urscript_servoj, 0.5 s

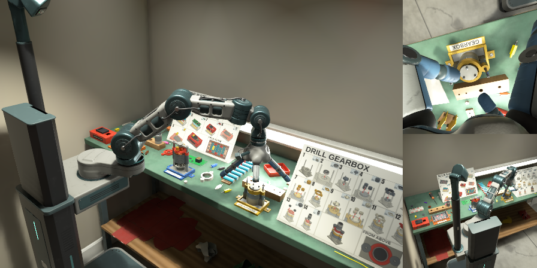R joints 65 -7 43 60 0 77 -91, 386 -575 114, 0 -1 -100, 85 53 0, 46, tips 0 -33 128, 124 0 139, 0 33 128, -124 0 138. Torso joints 577. Base. Camera -574 -1098 791, 70 58 -41, 64 -77 1
servoj([1.1408, -0.1154, 0.7569, 1.0393, 0.0003, 1.3383, -1.5853])
rq_move(181)
set_thumb([0.000, -0.033, 0.128])
set_index([0.124, 0.000, 0.139])
set_middle([0.000, 0.033, 0.128])
set_ring([-0.124, 0.000, 0.138])
set_torso([0.577])
set_base([0.000, 0.000, 0.0000])

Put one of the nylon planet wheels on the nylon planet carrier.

servoj([1.1890, -0.1919, 0.6970, 1.1209, 0.0009, 1.3197, -1.5577])
rq_move(196)
set_thumb([0.000, -0.028, 0.127])
set_middle([0.000, 0.029, 0.127])
set_ring([-0.123, 0.000, 0.139])
set_base([0.000, 0.000, -0.0004])
